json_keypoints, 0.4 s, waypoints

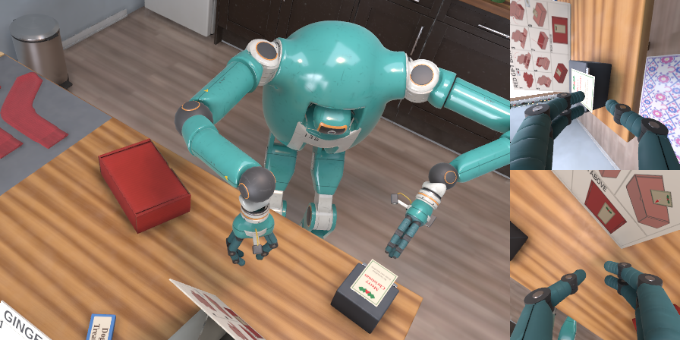R 629 -234 159, 5 6 -100, 16 -99 -5, 26, tips 0 -22 145, 12 21 147, -12 21 147. L 543 142 100, 65 -50 -57, -47 34 -82, 29, tips 0 24 145, 12 -23 146, -12 -23 147. Base. Camera 1273 -334 1128, -68 8 -72, -1 99 12
{"right": {"points": [622.6, -240.6, 278.7, 625.0, -211.4, 160.1, 632.5, -256.5, 158.0], "thumb": [0.0, -21.7, 145.3], "index": [11.5, 21.1, 147.0], "middle": [-11.5, 21.3, 146.8]}, "left": {"points": [464.7, 201.6, 168.8, 531.3, 150.1, 79.7, 554.3, 133.5, 120.3], "thumb": [0.0, 24.0, 145.1], "index": [11.5, -22.5, 146.2], "middle": [-11.5, -22.7, 146.6]}, "base": [0.0, 0.0, 0.000]}

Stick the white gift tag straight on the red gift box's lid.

{"right": {"points": [623.2, -241.4, 279.2, 625.5, -211.9, 160.6, 633.1, -257.4, 158.4], "thumb": [0.0, -22.0, 145.4], "index": [11.5, 21.6, 146.6], "middle": [-11.5, 21.3, 146.6]}, "left": {"points": [513.2, 172.8, 148.4, 578.6, 120.1, 59.0, 601.6, 103.0, 100.0], "thumb": [0.0, 24.3, 145.2], "index": [11.5, -22.9, 146.3], "middle": [-11.5, -23.4, 146.5]}}
